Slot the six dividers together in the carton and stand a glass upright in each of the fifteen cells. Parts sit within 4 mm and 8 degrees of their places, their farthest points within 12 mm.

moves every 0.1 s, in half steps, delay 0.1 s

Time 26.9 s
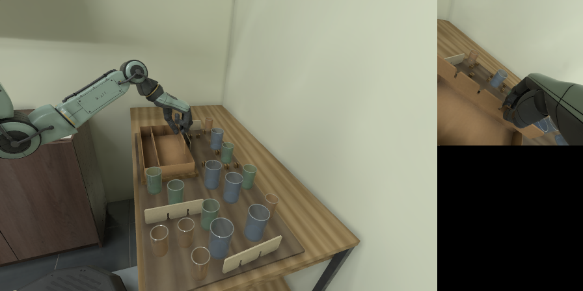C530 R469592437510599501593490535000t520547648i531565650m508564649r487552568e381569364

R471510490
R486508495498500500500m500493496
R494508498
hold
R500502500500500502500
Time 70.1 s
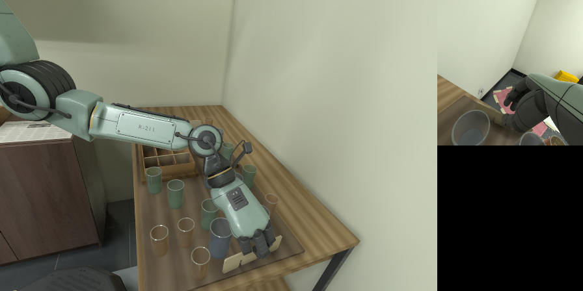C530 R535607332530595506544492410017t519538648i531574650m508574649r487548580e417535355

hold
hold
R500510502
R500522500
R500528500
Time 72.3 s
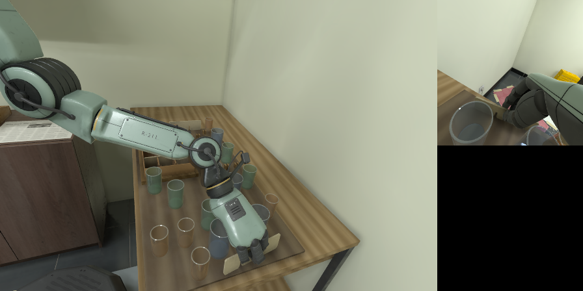C530 R535614332530595506544492410002t519543649i531564651m508565650r487548580e420533355

Rt502516495i499494497m499496497r500500496
Rt502516495m499494497
Ri498493497r500500496
Rr500500497
Ri498492497r500500497
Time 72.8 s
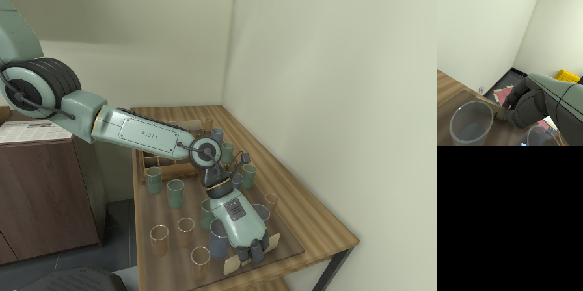C530 R535614332530595506544492410000t520546648i531564650m508565649r487548574e420533355

Rr500501497
hold
Rr500501497
hold
Rt501514495r500501497
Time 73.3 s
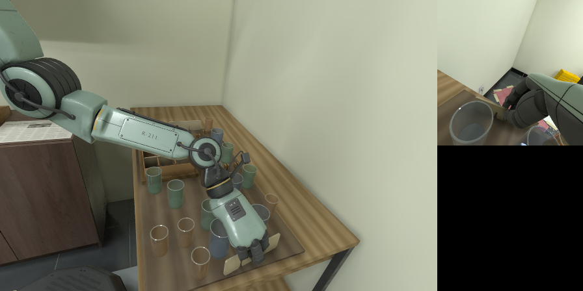C530 R535614332530595506544492410000t519546648i531564650m508565649r487550570e420533355

hold
hold
R500494500r500501499
R500484500
R500468500
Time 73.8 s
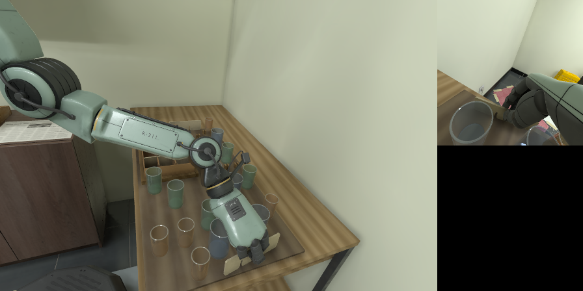C530 R535613332530595506544492410000t519546648i531564650m508565649r487551567e419534355

R498450500
R498436500
R500428500
R498426504
R491426511
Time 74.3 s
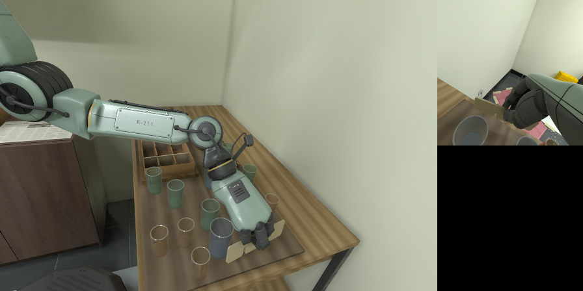C530 R535597332530595506544492410000t519546648i531564650m508565649r487551567e415536355

R478438530
R461460557500502500500
R444482577
R437496587500502500500
R433504590500504500500
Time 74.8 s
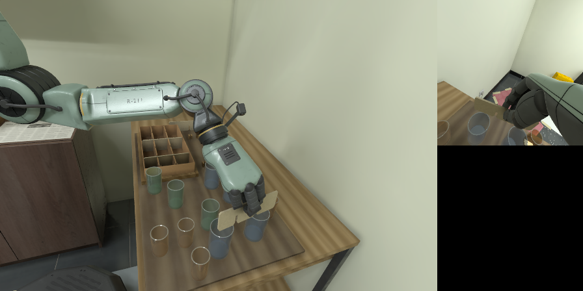C530 R525585346531595505543491410000t519546648i531564650m508565649r487551567e404540359

R433508592
R435508592502502502500
R435506592502502502500
R433506592500502502500
R433506592500504502500
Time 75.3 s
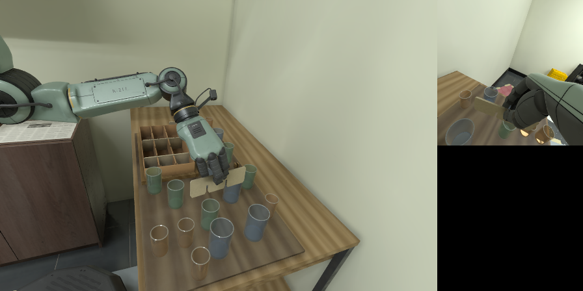C530 R507586370531595505540492409000t519546648i531564650m508565649r487551567e392543363

R433508592
R435508592
R435506592502502500500
R433506592
R433506592500502502500
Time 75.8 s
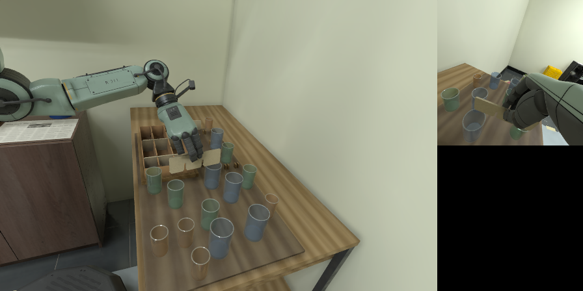C530 R489587395531595504537491408000t519546648i531564650m508565649r487551567e387543367

R433506592500504502500
R435506592
R435506592502502502500
R435508592500502502500t501513495i498493497m500493496
R437508589500502502500
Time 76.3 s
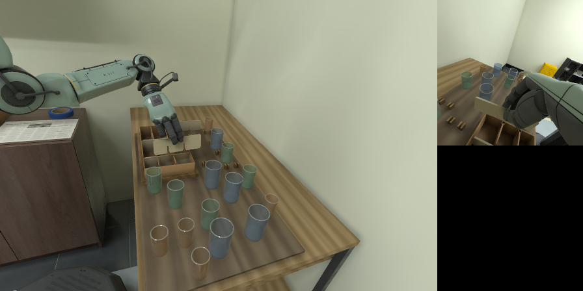C530 R470588419531595503535492407000t519546648i531564650m508565649r487551567e388542377

R442512581
R451518568502502502500
R464522549
R478524530
R489520515
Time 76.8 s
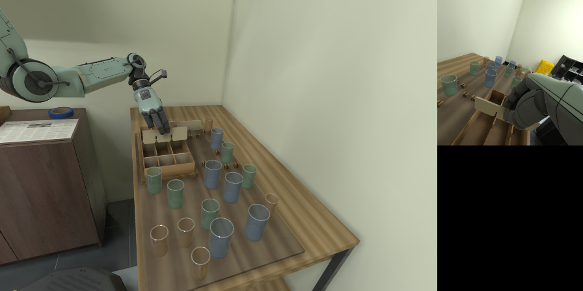C530 R457593437531595502533492406000t519546648i530564650m509565649r487551567e388539386

R496514504
R500508502
hold
R500502500
R500502500
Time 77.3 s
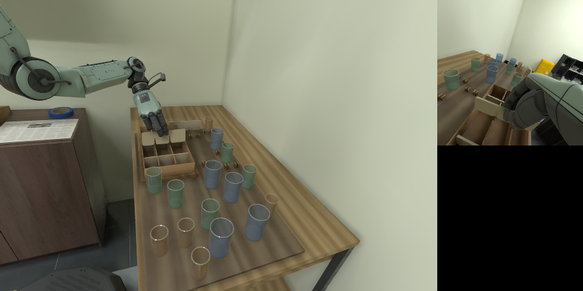C530 R457596438531595503533492406000t519546648i530564650m509565649r487551567e388539387

hold
hold
R500506498502504500500
R502510498502506502500
R502514498502506502500
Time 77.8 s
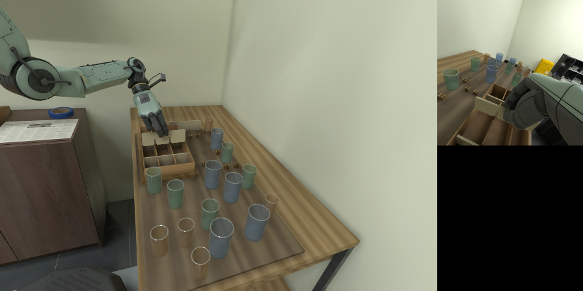C530 R457597438530595503531493405000t519546648i530564650m509565649r487551567e388539387

R502518498504504500500
R500518498
R500516500
R500510500
R500506500i499494498
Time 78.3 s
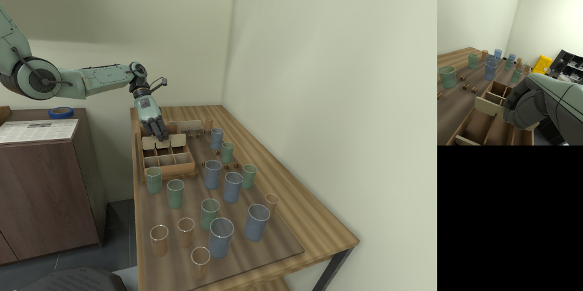C530 R457601438530595504529495405000t519546648i530564650m509565649r487551567e389539387

hold
hold
hold
R498508500t502516495i499492498m499493497
R498516500502500500500
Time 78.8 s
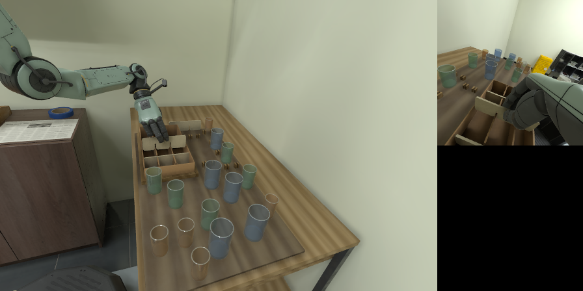C530 R457602438530595504529495405000t519546648i531564650m509565649r487551567e388539387

R500522500i498492497
R500526498t501516494m499492496
R500530500
R500532500
R500532500
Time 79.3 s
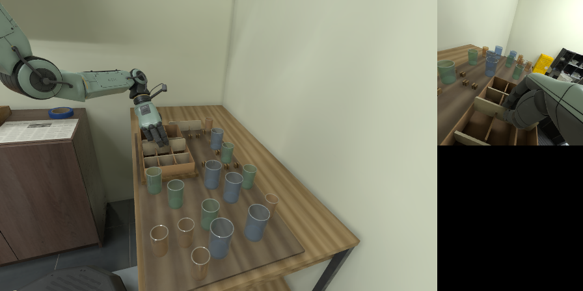C530 R457608438531595505529495404000t519547648i531563650m508565649r487551567e389538388

R500530500
R502524500
R500514500
hold
R500508500
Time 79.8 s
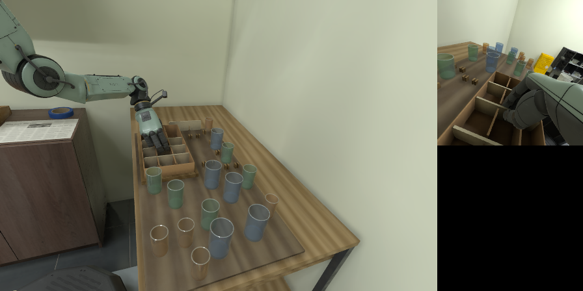C530 R457613438531595505529496404000t520547648i531564650m508565649r487551567e389538389

hold
hold
Rt501512496i499494497m499494497
R500506500500498500500t500504499i500498499m500498499
R500506498500496500500t500499500i499500500m501500500
Ri499500500m500501500
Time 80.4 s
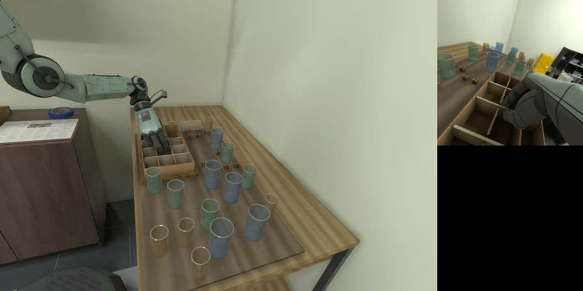C530 R457613438531595505530496405000t520546648i532565650m509566649r487551567e389538389

R500506500500496500500t500499500i500501500
R500500500i500501500m499501500
R500488500t500498500i500503500m500503500
R500476500t500493500i500508500m500506501r500499504
R502456500r500498506
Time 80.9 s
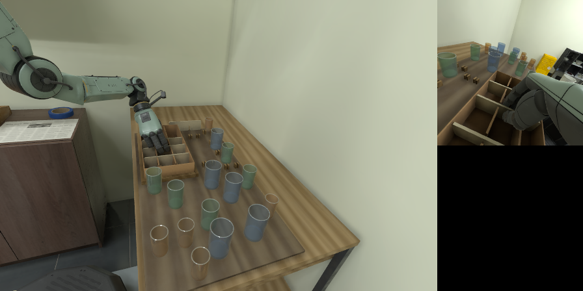C530 R457613438531595506532496405006t519543648i531567650m508568649r487551567e388539387

R502440502500496500500t500496500m500504500r500499506
R503440510498486502500m500502500r500499507
R503450518498476502500r500499506
R504460522498470502500r500499505
R504470524498468502500
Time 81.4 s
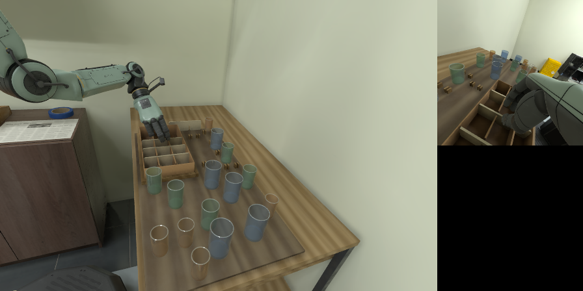C530 R457598441528595509544496410017t520538648i531574650m508574650r487549578e386540383

R506476526498466502500
R506478526498464502500
R506480528498464502500
R506482528498464502500
R506482528498464500500
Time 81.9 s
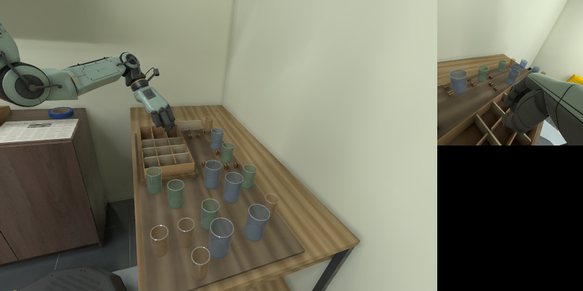C530 R459592448521597515571495430017t519538648i531574650m508574650r487548579e384541380

R506482528496462500500
R506484528496462500500
R506484528498462502500
R504484528498462502500
R504482530498462500500
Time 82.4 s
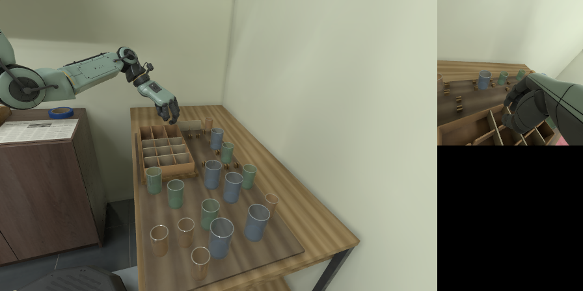C530 R460587456513597518592495460017t519538648i531574650m508574650r487548579e384542377

R506484530498462500500
R506484530498462500500
R506484528496462500500
R506482528498462498500
R506482530498462498500
